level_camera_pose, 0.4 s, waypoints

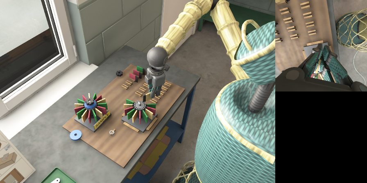R 83 882 823, 0 100 3, 44 3 -90, 6. Camera 1046, 0 73 69, 100 0 0
R521720456500600503544503410006

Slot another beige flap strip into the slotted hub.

R522722456500600503543503410000
